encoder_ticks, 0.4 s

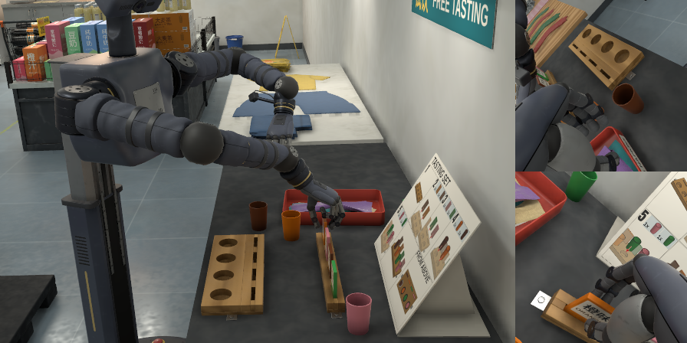R joints 83 5 -111 80 47 -52 76, 571 96 76, 0 0 -100, 93 37 0, 23, tips 15 28 124, 23 66 126, 6 65 125, -10 40 66, -21 39 60. L joints 51 86 -62 124 111 -58 -54, 362 274 179, 0 0 -100, -14 99 0, 34, tips 15 -22 124, 21 -71 125, 4 -71 125, -12 -72 122, -28 -73 109. Torso joints 737. Base. Camera 1020 -1343 785, -38 86 -35, 92 39 -4
2988,2099,790,2955,2583,1457,2909,23,15,28,124,23,66,126,6,65,125,-10,40,66,-21,39,60,2632,3022,1337,3457,3313,1390,1429,34,15,-22,124,21,-71,125,4,-71,125,-12,-72,122,-28,-73,109,737,0,0,2048

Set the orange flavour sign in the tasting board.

2988,2100,790,2956,2583,1457,2910,11,15,34,124,23,58,126,6,61,125,-10,40,66,-21,39,60,2632,3022,1337,3457,3313,1390,1429,34,15,-23,124,21,-71,125,4,-71,125,-12,-71,122,-28,-74,109,737,0,0,2048
